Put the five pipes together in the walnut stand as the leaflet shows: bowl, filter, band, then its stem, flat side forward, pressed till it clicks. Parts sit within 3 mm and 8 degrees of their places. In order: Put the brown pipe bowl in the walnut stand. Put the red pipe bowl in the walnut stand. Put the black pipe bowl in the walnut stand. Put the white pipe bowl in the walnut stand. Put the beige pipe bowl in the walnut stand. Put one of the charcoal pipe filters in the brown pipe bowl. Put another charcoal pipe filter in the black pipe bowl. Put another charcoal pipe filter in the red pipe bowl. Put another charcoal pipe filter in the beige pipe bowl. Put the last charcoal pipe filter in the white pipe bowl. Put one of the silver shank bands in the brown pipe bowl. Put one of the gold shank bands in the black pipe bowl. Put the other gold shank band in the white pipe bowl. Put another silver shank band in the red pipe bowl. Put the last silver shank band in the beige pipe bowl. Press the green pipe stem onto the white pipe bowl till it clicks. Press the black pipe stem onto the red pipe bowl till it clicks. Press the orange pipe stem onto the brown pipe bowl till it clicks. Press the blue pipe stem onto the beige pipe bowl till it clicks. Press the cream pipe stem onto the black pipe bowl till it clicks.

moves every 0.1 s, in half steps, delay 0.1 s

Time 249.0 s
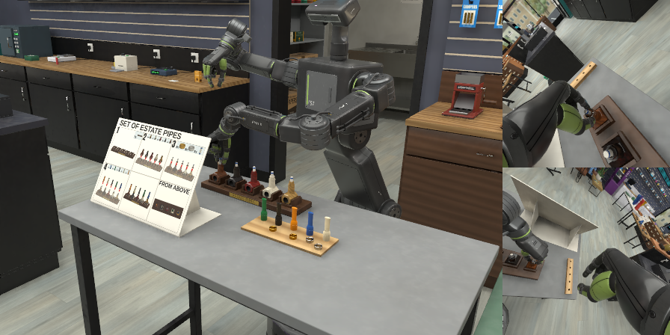C519 R466570687500600500417500444006t515532624i515562625m507544574r490540566l479539559e482554769 L473632647500600502569501427007t515470624i515438626m507456565r490458558l479459552e549587583

hold
L504498498
hold
hold
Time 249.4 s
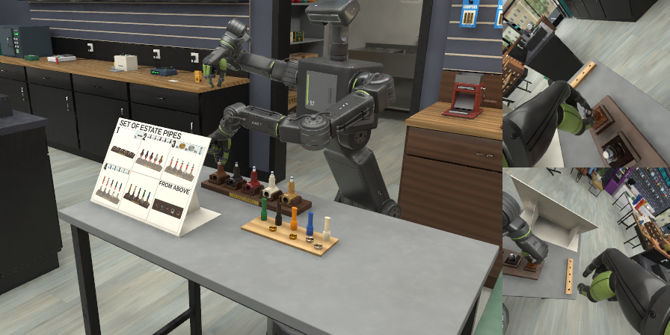C519 R466570687500600500417500444006t515532624i515562625m507544574r490540566l479539559e482554769 L473632647500600501569501427007t515470624i515438626m507456565r490458558l479459552e549587583

hold
Lt501496500i501504499
Lt500501500i500501500
Lt500502500i500498500
Lt500504500i499496500
